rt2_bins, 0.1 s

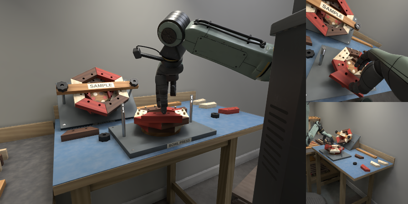R 229 316 137, 0 0 -100, 98 17 0, 58, tips 19 18 149, 31 94 150, 8 94 150, -13 49 77. Base. Camera -355 251 281, 96 17 -22, 17 -99 -1

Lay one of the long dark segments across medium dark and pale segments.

0 144 129 128 128 128 135 129 128 128 128 128 128 128 128 128 128 128 128 128 128 128 128
